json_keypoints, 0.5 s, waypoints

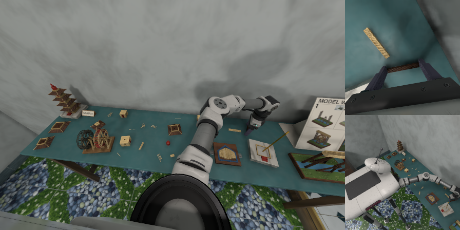R 752 -420 18, 0 1 -100, 92 -40 0, 84. Base. Camera 249 10 638, 67 9 -74, 13 -99 0
{"arm": {"points": [751.1, -421.9, 137.7, 703.9, -399.5, 17.8, 799.4, -441.1, 17.6]}, "base": [0.0, 0.0, 0.000]}

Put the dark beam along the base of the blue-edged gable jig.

{"arm": {"points": [702.1, -387.6, 202.9, 652.6, -385.6, 82.6, 753.1, -386.4, 83.2]}, "base": [0.0, 0.2, 0.000]}
